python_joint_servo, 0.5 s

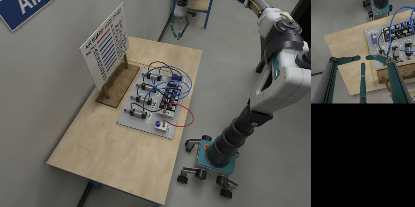R joints 90 72 -81 114 94 -99 -3, 497 -403 1143, -1 0 -100, 71 70 0, 19, tips 0 -16 199, 14 8 200, -14 8 200. Torso joints 487. Base. Camera 333 582 1841, 17 -53 -83, -95 -30 -1
arm.servo_j([1.577, 1.261, -1.411, 1.986, 1.640, -1.723, -0.050])
arm.gripper.move(0.019)
arm.move_thumb(0.000, -0.016, 0.199)
arm.move_index(0.014, 0.008, 0.200)
arm.move_middle(-0.014, 0.008, 0.200)
torso.move(0.487)
base.move(0.000, 0.000, 0.000)

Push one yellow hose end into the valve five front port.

arm.servo_j([1.474, 1.108, -1.513, 1.568, 1.587, -1.697, 0.324])
arm.move_index(0.014, 0.009, 0.199)
arm.move_middle(-0.013, 0.008, 0.199)
torso.move(0.486)
